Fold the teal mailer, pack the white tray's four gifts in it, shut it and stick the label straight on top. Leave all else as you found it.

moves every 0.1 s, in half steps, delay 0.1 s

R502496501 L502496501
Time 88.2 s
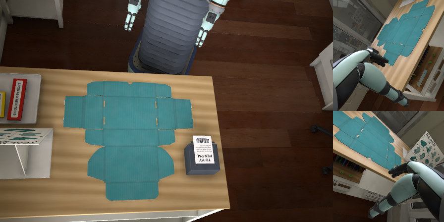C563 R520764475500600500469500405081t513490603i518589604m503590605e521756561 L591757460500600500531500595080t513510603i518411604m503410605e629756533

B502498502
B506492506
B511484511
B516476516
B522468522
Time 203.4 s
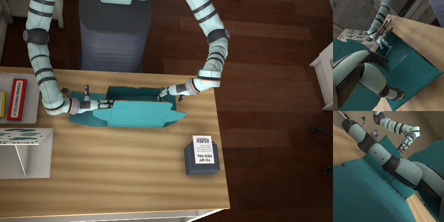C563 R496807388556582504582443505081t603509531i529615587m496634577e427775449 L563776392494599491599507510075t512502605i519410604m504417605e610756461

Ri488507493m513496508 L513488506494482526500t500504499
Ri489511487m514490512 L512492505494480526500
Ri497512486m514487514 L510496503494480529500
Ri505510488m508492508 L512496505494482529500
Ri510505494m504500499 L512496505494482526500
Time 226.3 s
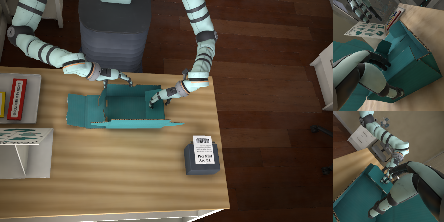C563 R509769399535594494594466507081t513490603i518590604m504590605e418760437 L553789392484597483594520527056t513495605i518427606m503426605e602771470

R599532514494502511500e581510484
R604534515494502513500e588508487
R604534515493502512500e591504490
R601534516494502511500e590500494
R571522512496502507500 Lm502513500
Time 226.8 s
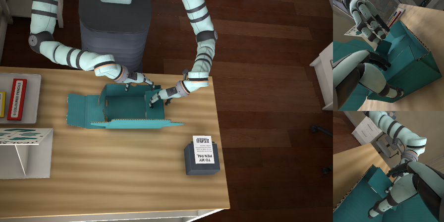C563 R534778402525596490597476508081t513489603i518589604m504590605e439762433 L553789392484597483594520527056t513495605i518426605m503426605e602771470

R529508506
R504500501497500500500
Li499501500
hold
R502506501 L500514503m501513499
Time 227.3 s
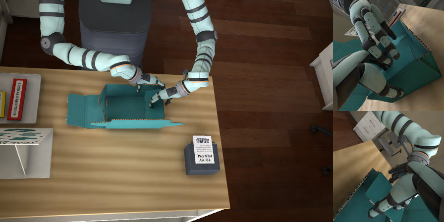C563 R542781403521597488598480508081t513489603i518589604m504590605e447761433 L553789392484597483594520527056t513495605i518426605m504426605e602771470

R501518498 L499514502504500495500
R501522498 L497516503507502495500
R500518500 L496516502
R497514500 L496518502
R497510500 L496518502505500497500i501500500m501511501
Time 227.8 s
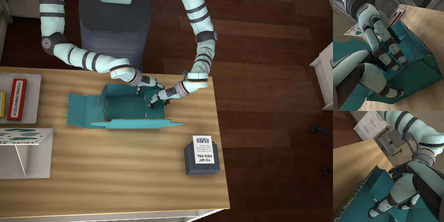C563 R543786403521597488598479508081t513489603i518589604m504590605e447763435 L552789392484597485594520527055t513495605i517427605m503428604e602770469

R497510500i500499500 L496520502507500495500
R496512499i500498501 L496520502m502508502
R496510499i500496502m500499501 L496522502507502495500
R498510499i500495502 L496524502m502505503
R498510499500500503500m500496502 Lm502503503
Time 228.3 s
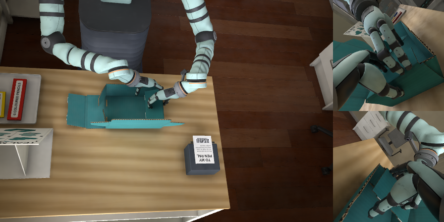C563 R542787403523597488597478508081t513489603i517593603m503592604e446764436 L551789392483598486594520528052t513495605i518427605m503432603e601770468

Ri501494502 Lm503501504
Ri501493503m500495502 Lm503499504
Lm503498504
R498508499i501492503m501494501 Lm502497504
R496490499i501492503m501494501 Lm502497504
R490462497i501492503m501493501 Lm502497504
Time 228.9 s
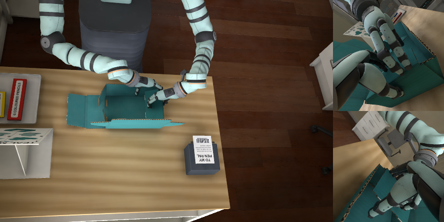C563 R542787403524596488597477508081t513489603i517592603m503592605e446765436 L551789392483598486594521528054t513495605i518427605m504430604e601770468

R479448493502508504500i501496501m501495501
R469452493503520503500i500503499m500501500
R465466492505528504500i500505498m500503499
R465482489505532504500i500506498m500503499 L499516502m500506501
R466492488506534502500
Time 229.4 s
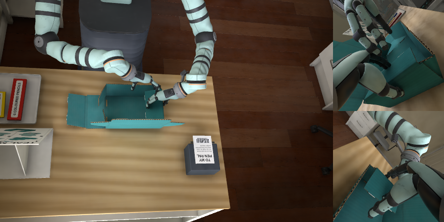C563 R535777402519597487598480494081t513489603i518585606m504587606e440761433 L551790392482598487594521527058t513495605i518427605m506422607e601770468

R466496488507536504500m499502500 Lm499507500
R466496488506536505500e488508508 Lt500495500i500505500m498501499
R465496489505534504500 Lm498500499
R465496489506534502500 Lt500495500
R466494488507534504500
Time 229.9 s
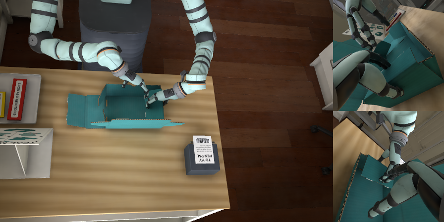C563 R526776398511598487591484461081t513489603i518587605m503590605e435763435 L551790392483598487594520527057t513494605i518426605m505422606e601770468

R468494489506534505500
R468496489505536504500
R466498488506536502500 L500514500502500494500
R466500488506534502500
R467500486506534502500
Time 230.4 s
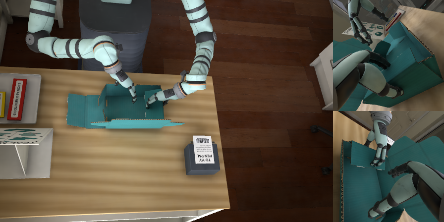C563 R516775395505599490572490432081t513489603i518587605m503590605e433763436 L551790392483598488594520527057t513493605i518426605m504421606e601770468

R467500486506536502500
R469502487504536501500
R469502487504534501500
R467504486504534501500
R470506486504536501500
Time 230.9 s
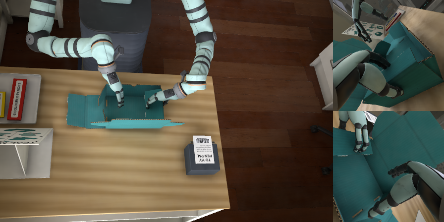C563 R507776391501600495546494411081t513489603i518587605m503590605e433765437 L551790392483598488594520527057t513493605i518425605m504421605e601770468

R470506486504536501500
R470504486504534501500
R470504486504536501500
R470506486504536501500
R479504491502524501500
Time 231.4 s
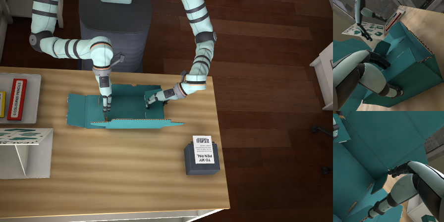C563 R499778388500600499513499401081t513489603i518587605m503590605e435768439 L551790392483598488594520527057t513493605i518425605m504421605e601770468

R491500498
R497498500500502500500
hold
R500500500
R498510499499490502500
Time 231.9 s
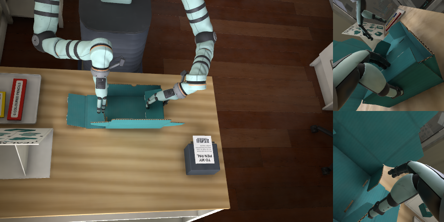C563 R496778387500600500501500400081t513489603i518587605m503590605e437769440 L551790392483598488594520527057t513493605i518425605m504421605e601770468

R496522499497480500500
R497526500497482497500
R497520500
R499514502
R500510500
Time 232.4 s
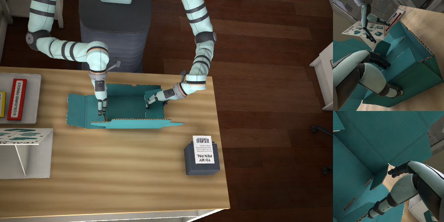C563 R496783386500600498512498401081t513489603i518587605m503590605e431769441 L551790392483598488594520527057t513493605i518425605m504421605e601770468

R500506500
hold
hold
R498502499i500503499 L500510503499500502500
R498504499 L502508501498500509500
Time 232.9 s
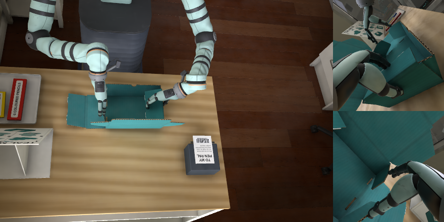C563 R496785386501600498512498401081t513489603i518587605m503590605e431769442 L551790392483598488594520527057t513493605i518425605m504421605e601770468

Rt500501500i500503499 L503504503497500513500m500501500
R500504503 L503500503495500512500
Rt501502501 L500500503496500507500
Rt501503501 Lt501494500i500507501m500502500
Rt502503501 Li500507500
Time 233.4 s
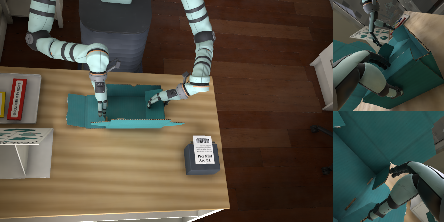C563 R496785386501600498512498401081t512488602i518590604m503590605e431769442 L551791392472595485591531527056t512493605i518427605m504421606e600773471

Rt502503501
Rt502510502i500497501m500497500
R500504500t501515502i500491502m500491500 Lt502495500
R500506500500502500500t501517502i500488502m500488500
R502506501t500515501i500485501m500488500
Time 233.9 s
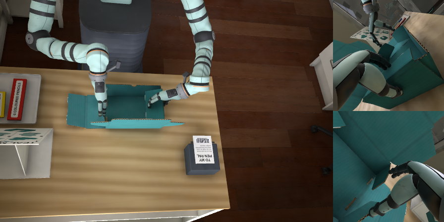C563 R496785386501600498512498401081t512494604i518588604m503586605e431769442 L551791392472595485591531527054t512493605i518428605m504423606e600773471

R502506501500502500500t500512500i500485501m500488500 Lt502497500i500504500
R500508503t500505500i500484501m500490500 Lt502498500i500503500m500499500
R502510504502502501500t500505500i500483501m500495500 Lt502499500
Rt500505500i500493502m500500499 Lt502500500
R501512506503502503500t501512499i500490502m500499499 Li500502500m500499500
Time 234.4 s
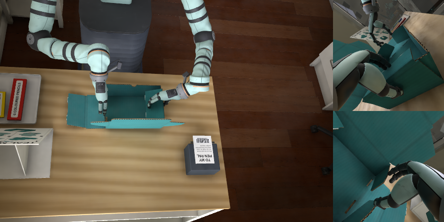C563 R497785386501600497510497401055t512508605i518582604m503570605e432770442 L551791392472595485591531526055t512493605i518428605m504423606e600773471

R500510503t502515498i500493500m500496499 Lt500499500
R500510500503502500500t501515498i500492500m500495500 Lt500499500
R500508500t500492501i500497500m500499501 Lt500499500
R500506500502502501500 Lt501500500
R502506501502502501500i500501500 Lt500499500
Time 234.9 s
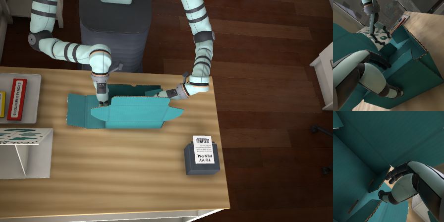C563 R497787386501600498508498400031t513523603i518566605m503566605e433770442 L551791392472595485591531526056t513494605i518430605m504422606e600773471

hold
Lt500497500i500501500m500501500
R499498502500500500500i500502500
Li500502500
Lt500498500
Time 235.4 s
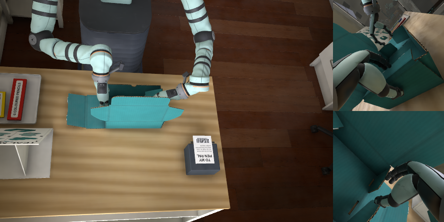C563 R498787386500600497508497400043t513511605i518567605m503567605e433770442 L551791392472595485591531526055t513494605i518430605m504422606e600773471

R499500502
hold
Li500501500
L500496500499500504500t500499500
Ri501501501 L502492501497500510500
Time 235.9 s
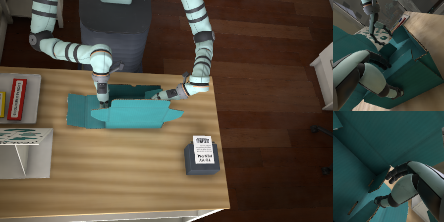C563 R498786386500600497507497400044t513511605i518568605m503567605e433770442 L551791392472595485591531527055t513494604i518430605m504423606e600773471

L504492501495498512500m500499500
L504492501495498512500
Ri500501500 L502494501498500509500
hold
Lm500501500
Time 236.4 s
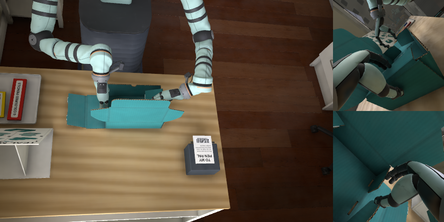C563 R498786386500600497507497400044t513511605i518568606m503567605e433770442 L552789392463591482588540526055t513494604i518430605m504422606e600774473

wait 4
L497496503
hold
Ri499501500
hold
hold
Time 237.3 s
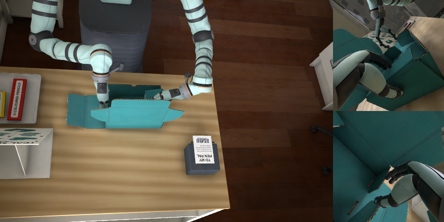C563 R498786386500600497507497400044t513511605i517568605m503567605e433770442 L552789392463591482588541526055t512494604i518430605m504423606e600774473

hold
hold
R497498503513498500500t500495500i501506500m500506500
R499496504524498502500t500490500i501513500m500511500
R500496503526500503500t500488500i501517499m500513500
R499496502522500502500i501518498
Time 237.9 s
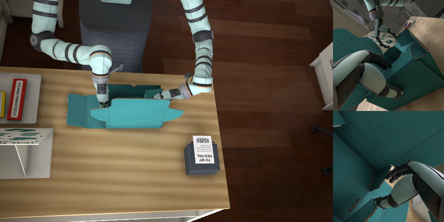C563 R498786386500600506508506401053t513506605i518571605m503573606e435770441 L552789392463591482588541526055t512494604i518430605m504423606e600774473

R497500503516498503500i500516498
R496504505510496500500i500514497
R495506503507496501500i500511497
R495506503504494501500
R495506506503494503500i501504499
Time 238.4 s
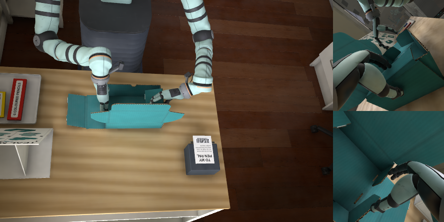C563 R497784388499599516511516402074t513498605i518587604m503581605e438768440 L552789392463591482588541526055t512494604i518430605m504423606e600774473

R495506506504494501500i501500500
R496504505504496501500i500497501
Ri500494502
R499504502i500493502
Ri500493502
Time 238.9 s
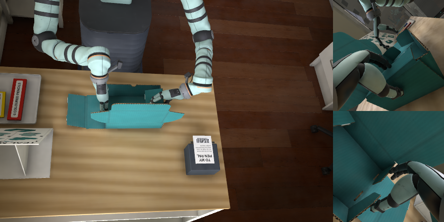C563 R497784389498599516515517402075t513498605i518589604m503581605e437769440 L552789392463591482588541526055t513494604i518430605m504423606e600774473

Ri500494501
Ri500494501
Ri500495500
R497500503500500500500
R499502504493504499500i500496501
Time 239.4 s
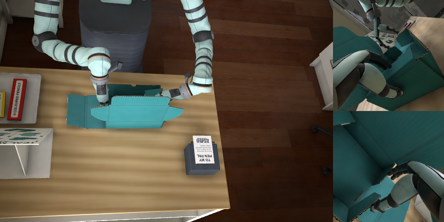C563 R497785389498598517515517403071t513498605i518582605m503581605e437769440 L552789392463591482588541526055t513494604i518430605m504423606e600774473

R501504506488506498500
R501506506488504498500
R499506504488502498500i500498500
hold
Ri500499500
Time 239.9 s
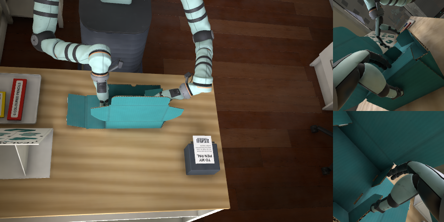C563 R497786389500600507512507401071t513497605i518580605m503581605e435771442 L552789392463591482588541526055t512494604i518430605m504423606e600774473

R497502503500500500500t500501500
Ri501500500
hold
Rt500504500i500496500m500497500
R500504500497500500500t500509500i500494500m500492500
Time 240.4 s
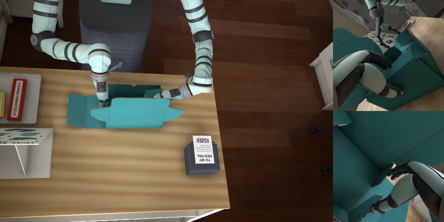C563 R497786389500600506512506401071t512497604i518580605m503581605e435771442 L552789392463591482588541526055t512494604i518430605m504423606e600774473

R500504497t500511500m500489500
R498504496496500499500t501506500i500494500m500495500
R498506496t501506500i500494500m500496499
R498506496496500499500i500497500
R498506496494500501500t501512500i500493500m500496499
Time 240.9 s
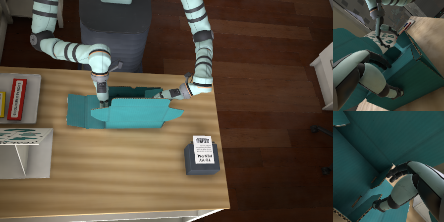C563 R497786388500600504512504401057t513503604i518574605m503572605e434771442 L552789392463591482588541526054t512494604i518431605m504423606e600774473

R498506496494500501500t501518499i499490500m500494500
Rt501519499i499489500m500494500
R498504499497500500500t500511499i500492500m500497500
Rt499490501i501505501m500504501
Ri501511501
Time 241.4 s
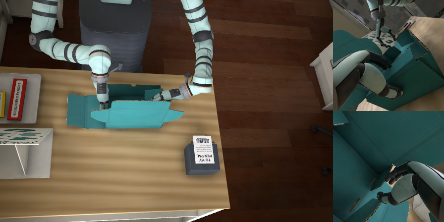C563 R497787386500600499512499401028t514522603i517561605m503565605e433771442 L552789392463591482588541526055t512494604i518430605m504423606e600774473

Ri500513500
Ri500510500m500502500
R499500502500500500500
R499500502i500504500
hold
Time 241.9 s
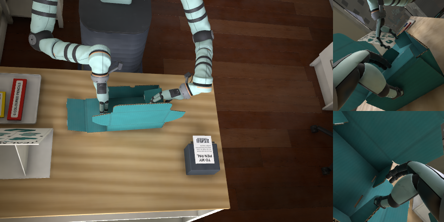C563 R497787386500600499512499401049t513509605i518572605m503570605e433771442 L552789392463591482588541526054t513494604i518430605m504423606e600774473

R499498502500500500500i500502500
Ri500501500
hold
Ri501499500
Ri501498500
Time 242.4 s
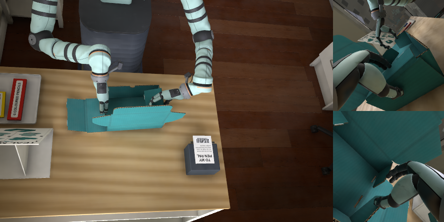C563 R497787386500600498512498401051t513509605i518574605m503570605e433771443 L552789392463591482588541526054t513494604i518430605m504423606e600774473

R499498502t500497500i501500500m500503500
R498488499t500491500i500507500m500508500
R500474497i500508500m500508500
R502470504500504500500i499507499
R504468511497510500500i499501500
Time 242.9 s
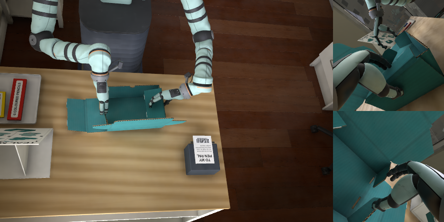C563 R498783386500600499510499401066t513501605i518581605m503578605e435770442 L552789392463591482588541526054t513494604i518430605m504423606e600774473

R509474518494518501500i500498500
R512484526494522501500
R508490519497516500500
R501496508
hold
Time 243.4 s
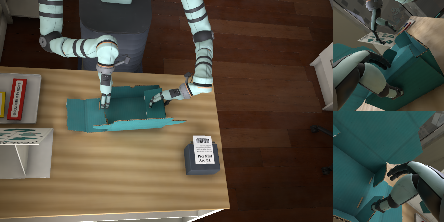C563 R500779390500600495497495400066t513500605i518579605m503579605e442773444 L552789392463591482588541526054t513494604i518430605m504423606e600774473

hold
R499496502
hold
Ri500501500
Rt500494499i500508498m500504499
Rt499482496i500519493m500514496
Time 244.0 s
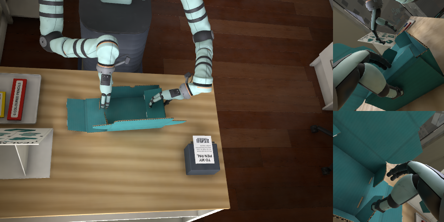C563 R500779390500600495497495400067t513500605i518580605m503579605e442773444 L552789392463591482588541526054t513494604i518430605m504423606e600774473

Rt499475489i500526487m500522491
Rt500477486i500523487m500522490
Rt499486489m500519489
hold
Rt501497497
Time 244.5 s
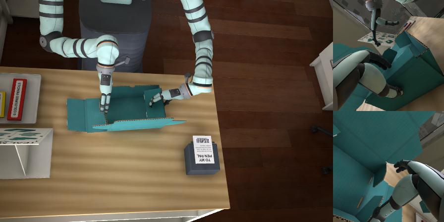C563 R500779390500600495497495400081t512471591i518610591m503607593e442773444 L552789392463591482588541526054t513494604i518430605m504423606e600774473

hold
R497504503
R492520504498496499500
R489532504498494499500e462498499
R492532504e469498500
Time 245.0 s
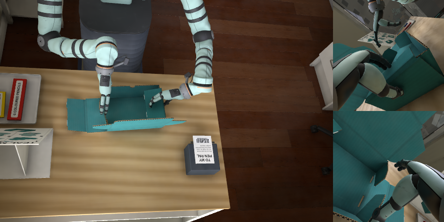C563 R499783390500600495499495400081t513469589i518610590m503611591e440773445 L552789392463591482588541526054t513494604i518430605m504423606e600774473

R496526502
R499518502
R499512502
R499506502
R499502502
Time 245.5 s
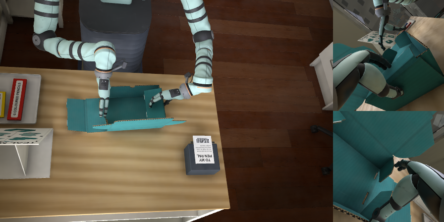C563 R498789390500600495499495400081t513469589i518610590m503611591e435774446 L552789392463591482588541526054t513494604i518430605m504423606e600774473

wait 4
R497496503
hold
hold
L497494500498498506500
L496492502497494510500t500502501i500498501m500498500
L496492502497494513500t500507501i500492501m500495500
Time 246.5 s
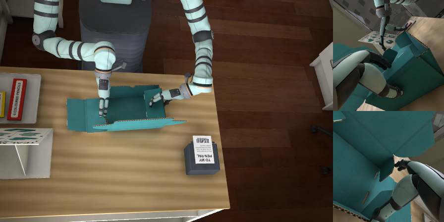C563 R498789390500600495499495400081t513469589i518610590m503611591e435774446 L552789392460590481586544527055t512494605i518430605m504423606e599775475

L497490500497494513500t500511500i500489501m500492500
L494492501495494512500t500510499i500488499
L494492501495494512500i500492499
L496492502497494513500
L496492502495494512500
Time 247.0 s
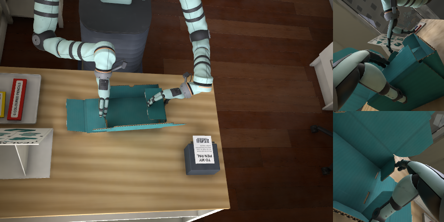C563 R498789390500600495499495400081t513469589i518611590m503611591e435774446 L551787392452584476579553530078t512506605i518416605m504415606e597778477

L499494502496496507500
Ri499499500 L499496502t501500500
hold
Ri500498500
Lt501499501
R496494502502500501500i500499501
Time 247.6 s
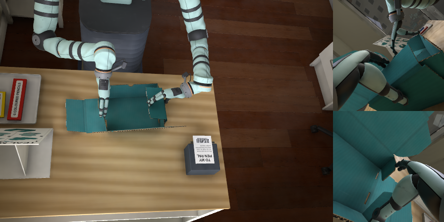C563 R498789390500600495499495400081t513469589i517610589m503611591e435774446 L550786391448581473575559531080t513508604i518414605m504415606e595780479

R494480501507500501500 Lt500498501
R494472495514502499500
R496476492514502499500 Lt500495501i500504501m500501500
R499488492510500500500i500501500 Lt500494501i500505501m500502500
R499500494507500501500 Lt500493502i500506501m500503500
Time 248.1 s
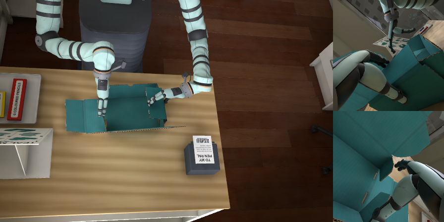C563 R497785389500600504499504400081t513469589i518609590m503611591e439773444 L550786391448581473575559531078t513506605i518415605m504415606e595779479

R500506497 Li500505501m500503500
R497506500503500500500
R497504500503500500500 Lt500498500i500502500
R499500502503500500500 Lt499500500i500501500
Lt500501500m500499500
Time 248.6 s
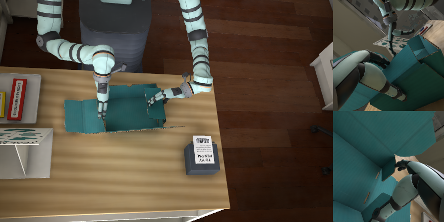C563 R498787388500600508499508400081t513469589i517611590m503611591e440772444 L550786392448581473575559531072t513502606i518418606m504418606e595780479

hold
Ri501499500 Lt500502500i500498500m500497500
hold
R497502503
R498504506i500499501 Lt500502500i500498500m500499500
R497504510i500498501
